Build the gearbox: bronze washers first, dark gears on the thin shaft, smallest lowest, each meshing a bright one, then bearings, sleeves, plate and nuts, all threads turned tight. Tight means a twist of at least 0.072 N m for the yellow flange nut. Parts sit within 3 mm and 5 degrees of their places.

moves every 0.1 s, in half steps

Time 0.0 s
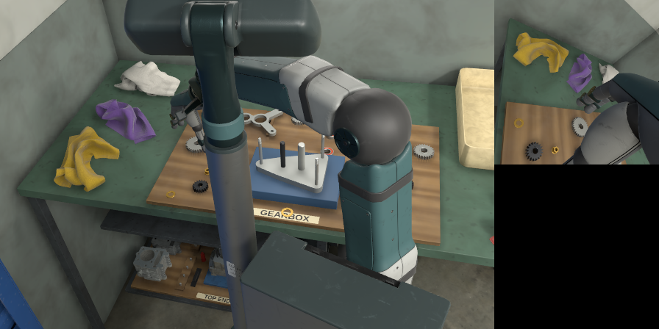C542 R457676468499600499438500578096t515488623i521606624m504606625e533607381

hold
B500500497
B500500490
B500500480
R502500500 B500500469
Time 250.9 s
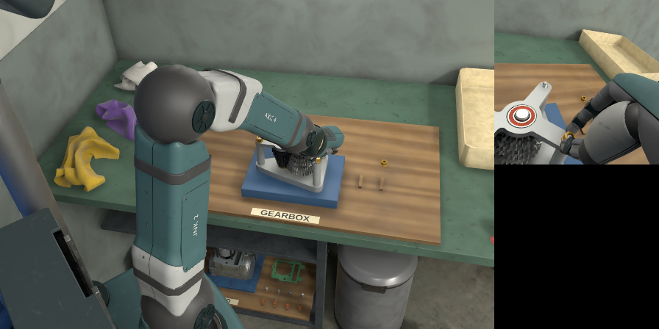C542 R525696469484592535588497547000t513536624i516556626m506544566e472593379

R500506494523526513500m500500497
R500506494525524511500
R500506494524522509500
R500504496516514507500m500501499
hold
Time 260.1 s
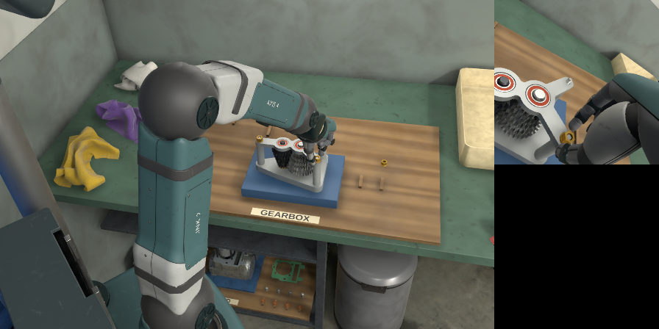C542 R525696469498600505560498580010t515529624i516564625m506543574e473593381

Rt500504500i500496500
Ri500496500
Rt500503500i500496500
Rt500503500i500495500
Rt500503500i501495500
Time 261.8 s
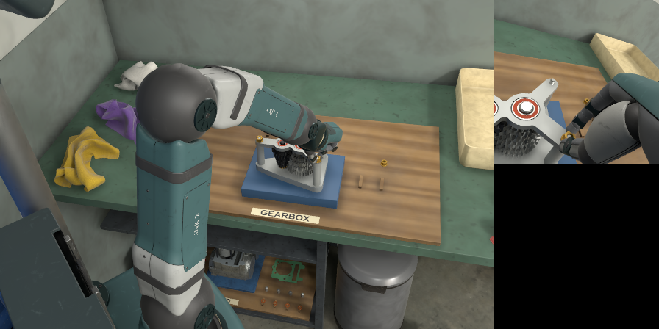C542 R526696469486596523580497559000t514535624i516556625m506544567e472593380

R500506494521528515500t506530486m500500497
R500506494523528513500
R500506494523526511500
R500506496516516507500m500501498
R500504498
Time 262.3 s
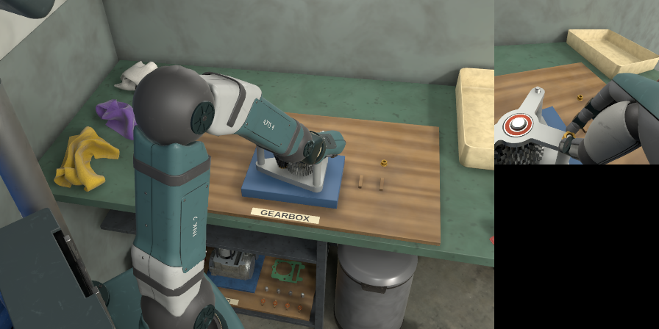C542 R526696469483587546593498538000t515536624i516557625m506544564e472592378

hold
hold
R500500500498500502500t503516494i503484493
R500496500496500504500t499500500i500499500
Rt500498500i500502500
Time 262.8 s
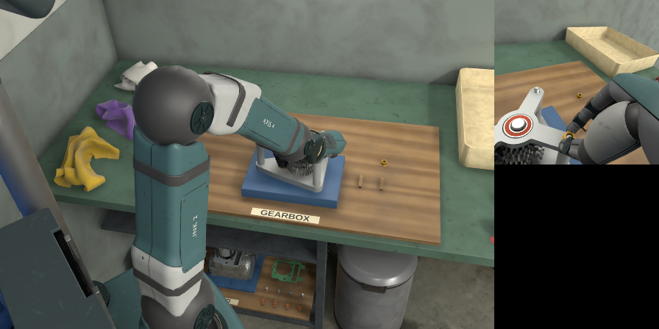C542 R526696469482588545593500537002t514534624i516558626m506545563e471592378

Rt500496500i499504500
Rt501492500i500509499m500500502
Rt501492500i500509499m500497504
Rt500495501i499506500m500499507
Rm500500506
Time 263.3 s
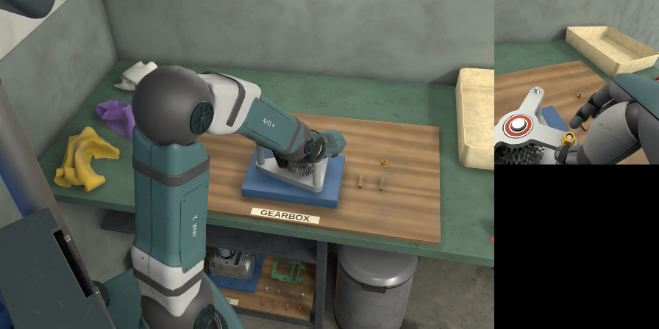C542 R526696468482588545593500537015t515526624i515568625m506543568e471592378

R500500500498498498500m500500506
R500498502488488495500i500499500m500500502
R500498504480478491500m500500502
R500498506477472489500m500500502
R500498506477472487500
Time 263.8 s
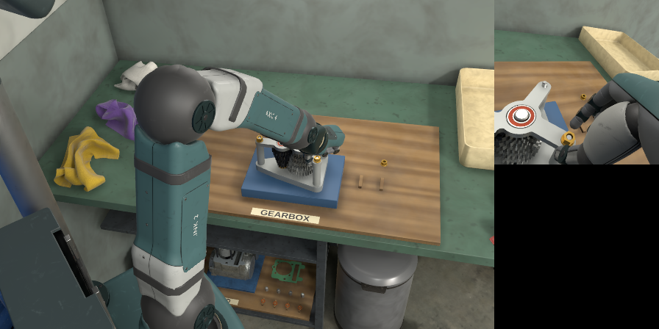C542 R526696469483594529586500551015t515526625i515568625m507543572e472593379

R500498506479470487500m500500502
R498498504479470485500m500501502
R498498504481468485500
R498498504483468483500
R496500504485468483500
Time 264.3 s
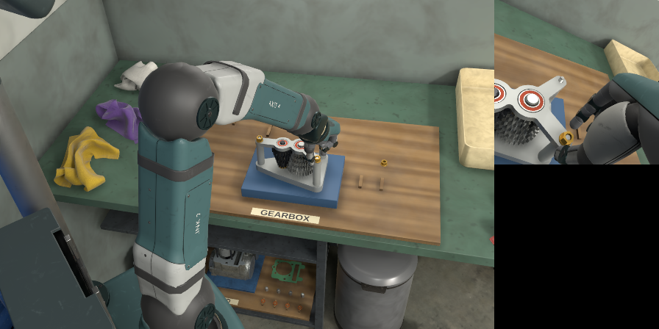C542 R526696469492599508568500573015t515526625i515568625m507543574e473593381

R496500504485468483500
R496500504487468483500
R496500504487468481500
R496500502489468481500
R496500502491468481500
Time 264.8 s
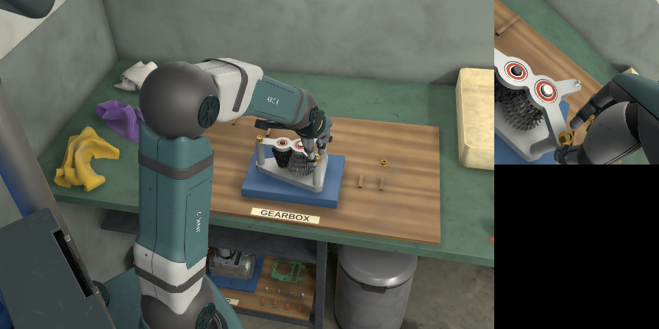C542 R525696469508600496544500590015t515526625i515568625m507543574e473593382

R496500502491468479500
R494500502491468479500
R494500500493470478500
R494502500495470478500
R496502500497476480500
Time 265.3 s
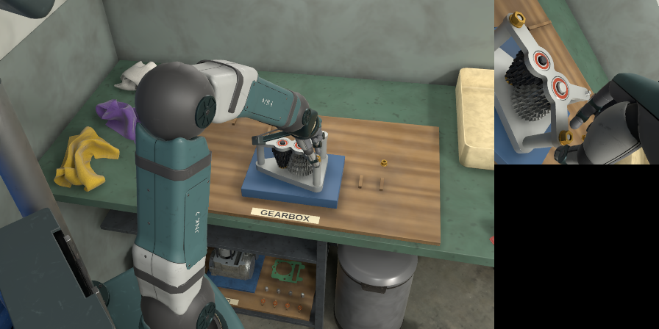C542 R525696469529596495517500598015t515526625i515568625m507544574e472593381

R496502500499482484500
R496502498501486486500
R498500498503488486500
R498500500500492492500
hold
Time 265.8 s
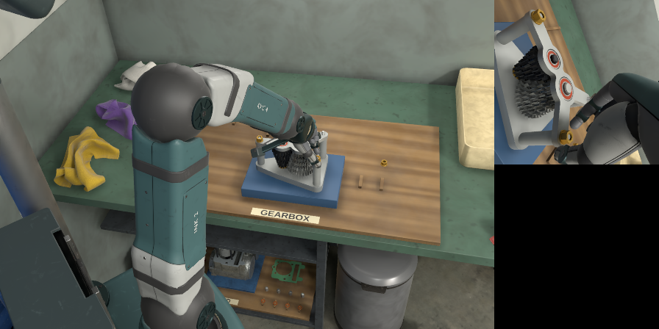C542 R525696469539592499506498600015t515526625i515568625m507543574e471593380

hold
hold
Rt500506500i500495500
hold
Rt500506500i500495500
Rt500506500i500495500
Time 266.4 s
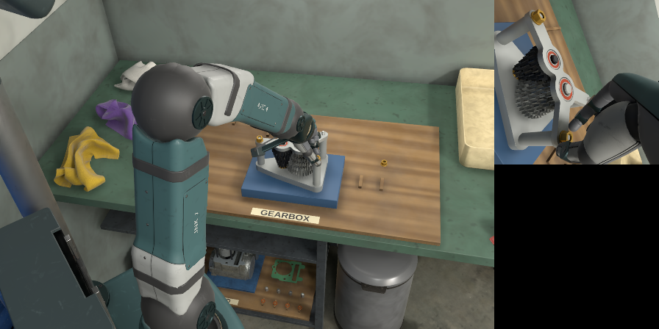C542 R525696469539592499507498600008t515531625i515564626m507544575e471593380

Rt500506500i500495500
Rt500503500i501494500
Rt500500499i501493499
Ri501493500
Rt501510497i501493497m500500499
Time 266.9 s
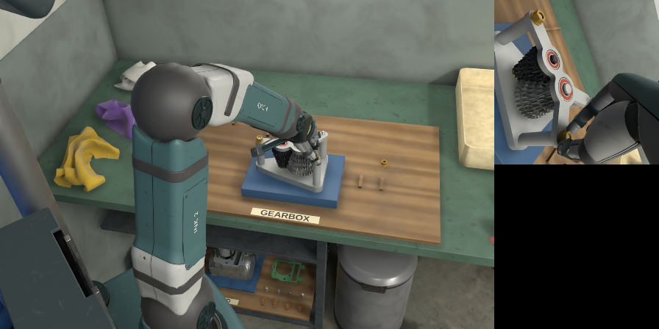C542 R525696469539592499507498600003t515533625i516558626m507544575e471593380

R500502498t502523492i503482492m500500497
Rt504534486i506472485
Rt505535483i507469483m500500497
R502502500500502500500t505534484m500500497
R502502500501512510500m500500497
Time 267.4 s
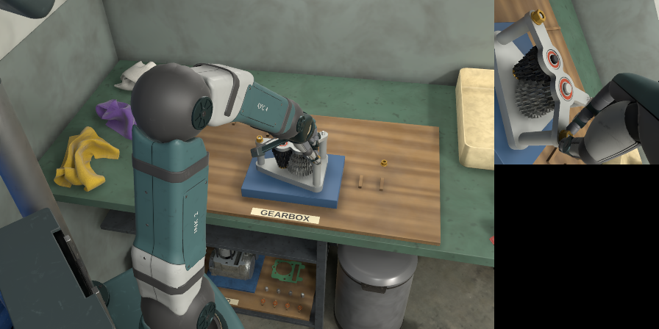C542 R525696469538592499507498600000t515536624i516557625m507544571e471593380

R504502502503522520500m500500497
R506504502505528524500m500500497
R506504500505530524500
R506506500505530524500i506470484m500500497
R506506498507532522500
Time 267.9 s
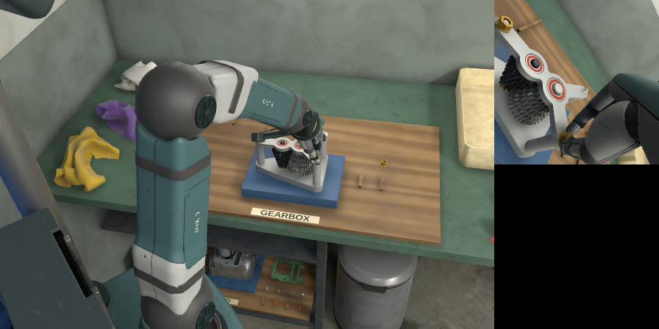C542 R525696469519598496530498595000t512536624i516556625m507544567e472593382

R506506498509532523500t509534484m500500497
R506506498509532521500
R506506496511532521500
R506506496511532521500t511534484m500501498
R506506496513532519500
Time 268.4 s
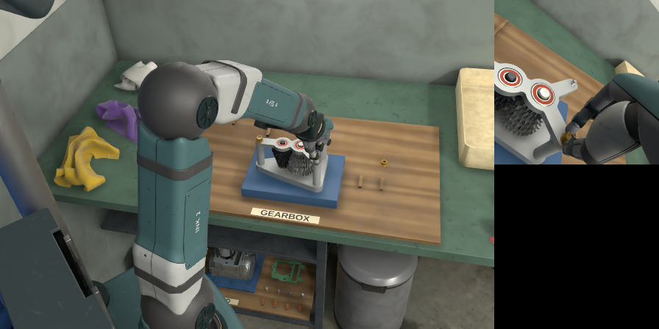C542 R525696469502600502554497584000t510536624i517556625m507544564e473593381

R506506496513530517500t513534484
R504504496509520513500
hold
Rt514534484
hold
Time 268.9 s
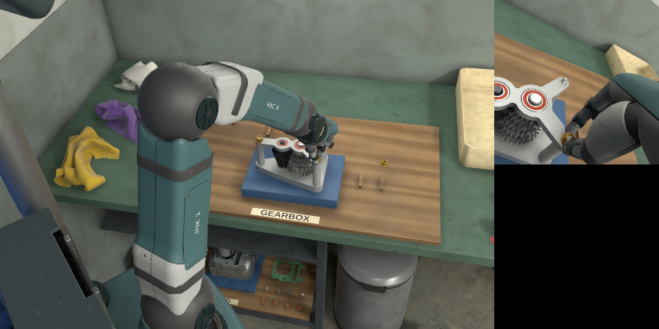C542 R525696469493599510568497573000t510536624i517556625m507545562e473593381

Rt511526489i503477489
R502502498498500502500t503509497i501492497
R502498500496500504500t499499500i500501500
Rt498497500i499503500
Rt499495500i499504500
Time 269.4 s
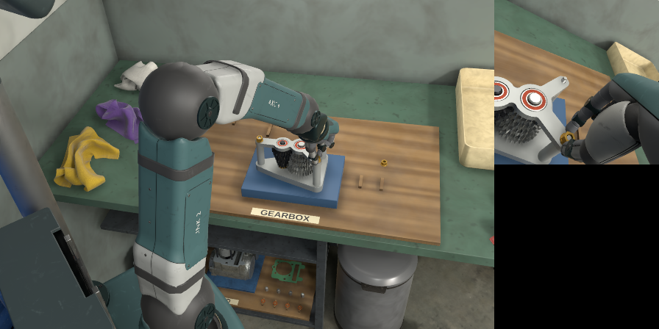C542 R525696469491599508568500573003t510534624i517559625m507545562e473593381

Rt502490500i498510500m500499505
Rt504492500i498510500m500498507
Rt504495500i499505500m499499508
Rt503499500m499500506
R500496500m500500502
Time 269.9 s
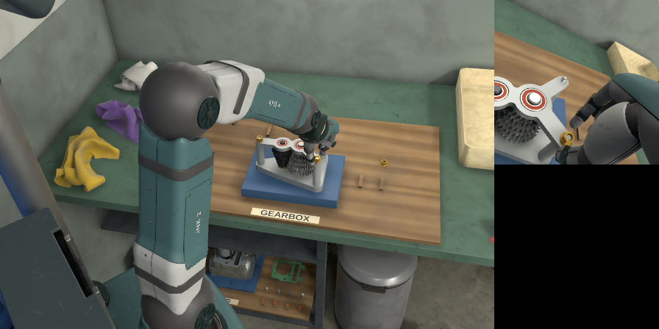C542 R525696469491599508568500573015t513526624i515568625m506543570e473593381

R502484500500500500500m500500502
R506472502m500500502
R529478516500502500500
R554494531500504500500m500500502
R574522542498506500500
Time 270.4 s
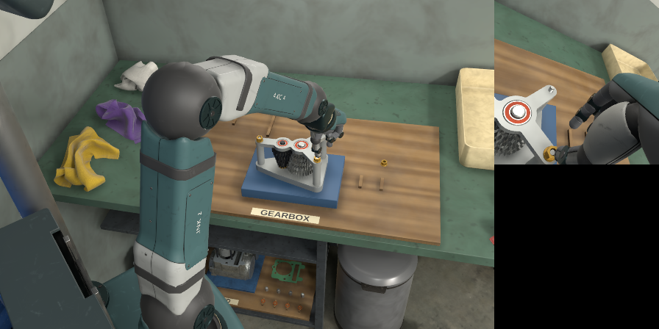C542 R531692472492599508569500572015t514526624i516568625m506543573e475594383

R582542545498506498500
R584554547500506498500
R586556547500506498500
R586558545
R584558545500504498500
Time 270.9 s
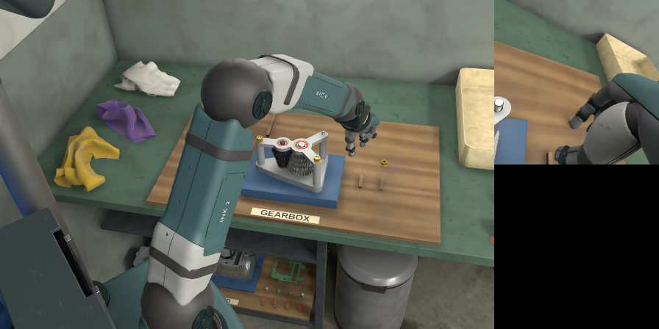C542 R552704485493600506573501569015t514526624i516568625m506543574e491605401

R582558545500504498500
R578556542500504498500
R562548532
R543538520
R522522509
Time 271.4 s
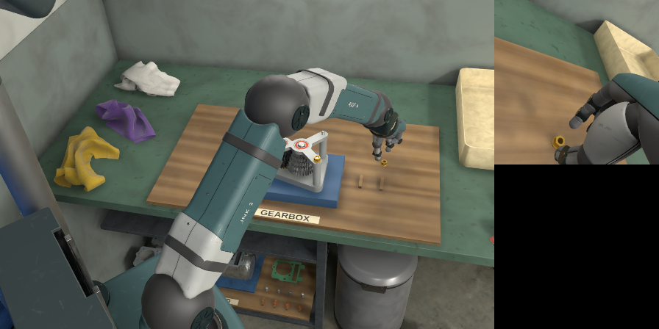C542 R569717494493600506574501567015t514526624i516568625m506543574e504620412

R508508502502500498500
hold
hold
R500514500
R500526500
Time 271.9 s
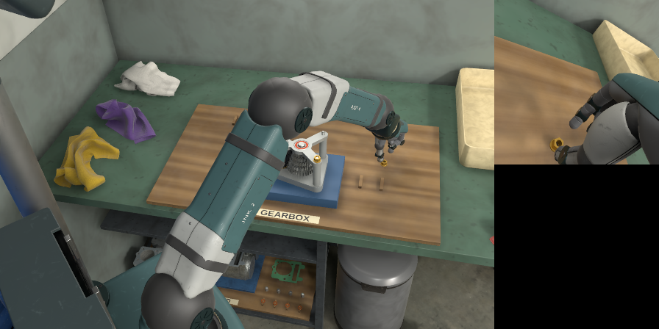C542 R570719495494600507574500567015t514526624i516568625m506543574e505621413

R500530500
R500524500
R500514500
R500506500
hold
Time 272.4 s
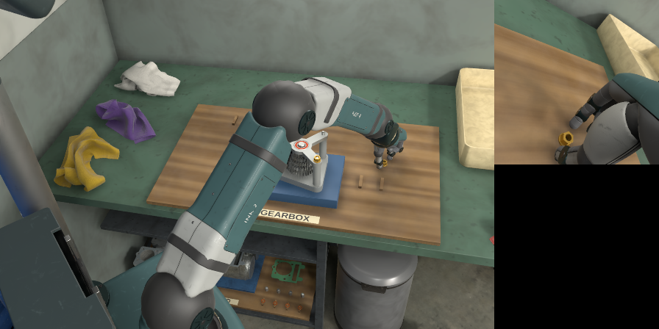C542 R570725495494600507574500567015t514526624i516568625m506543574e506624414

hold
Rt501505500i500495500
hold
Ri500495500
Rt500504500i500495500
Rt500504500i500495500
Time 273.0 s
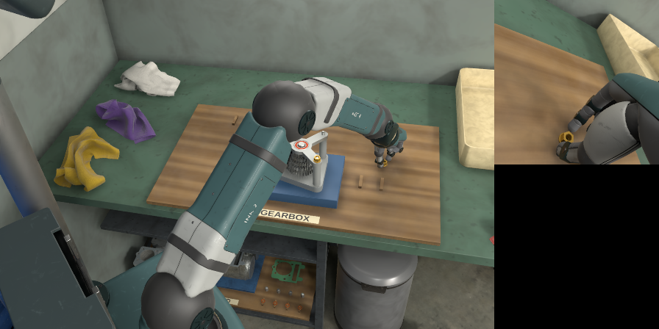C542 R570725495494600507574500567007t515531624i516562626m506543574e506624414

Rt500504500i500495500
R500502500t500504500i501495500
Rt500501499i500498499
Rt501505498i501494498m500500499
Rt501508497i501493497m500500497
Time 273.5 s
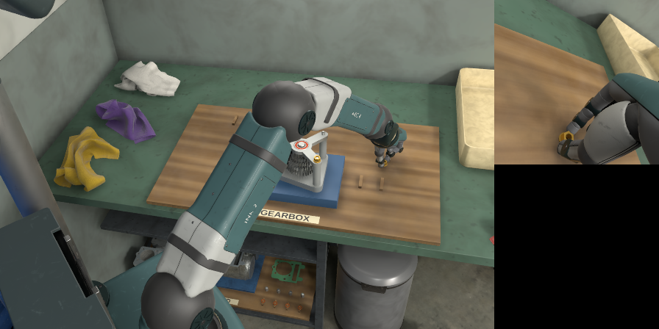C542 R570725495494600507574500567003t515533624i516558625m506543574e506624414

R500498498
R500494498i501493498m500500497
R500488500m500500497
R500484500m500500497
R498480500m500500497
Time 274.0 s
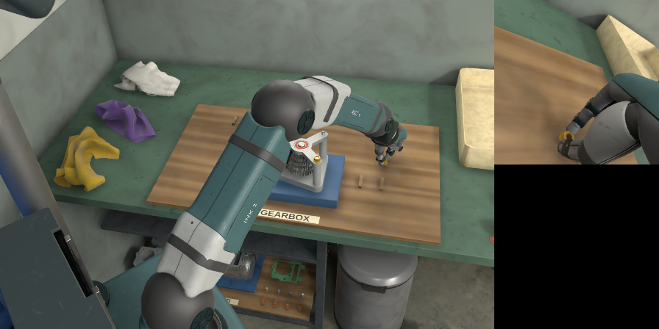C542 R570723495494600507574500567002t515534624i516558625m506543569e505623414

R496472500
R490460499m500500497
R468448498500496500500
R446438497500492500500
R428434496500490500500m500500497
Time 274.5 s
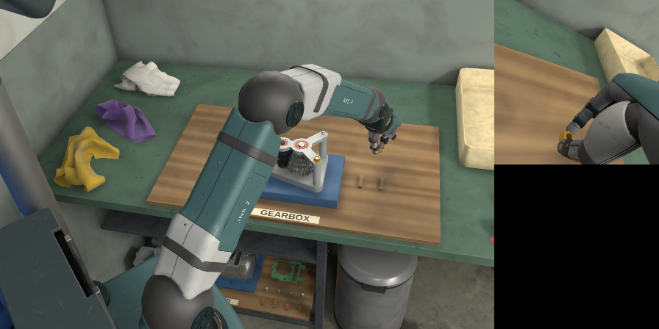C542 R564712494494600507573499569002t515534624i516558625m507544566e500615410

R418436495500490502500
R414438495500488502500
R412438497498488500500m500501499
R414440497500488500500
R418446497500488502500
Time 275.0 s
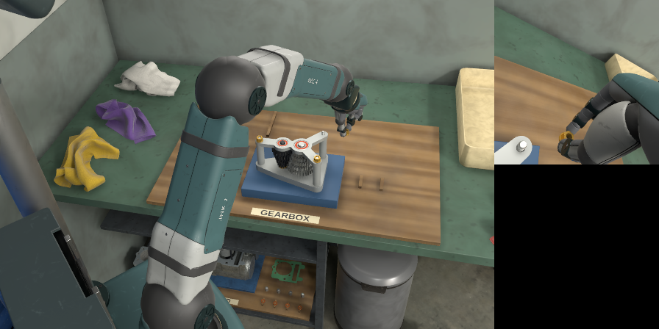C542 R543695493494600506565499576002t515534624i516558625m507544563e486603400

R430470498498490502500
R448496499498492502500
R472506500
R488504501500498500500
hold
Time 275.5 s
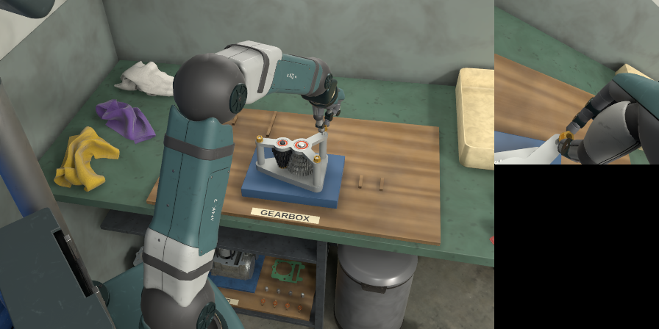C542 R532692492493600505561500579002t515534624i516558625m507545563e481600397

hold
R500502502
R500504500
R500506500
R500508500
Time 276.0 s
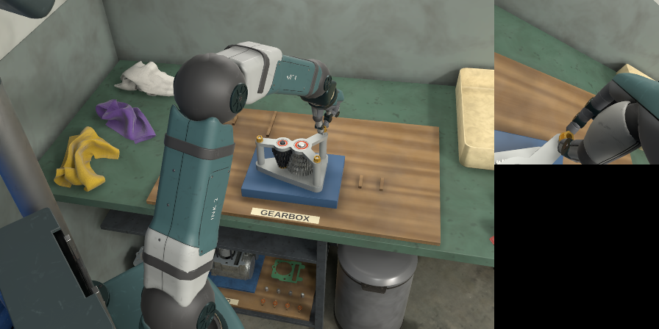C542 R531693492493600505560500580002t515534624i516558625m507545563e481600397

R500508500
R500508500
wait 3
Rt500503500i500496499
Rt500499500i500499500
Rt500498500i500502500
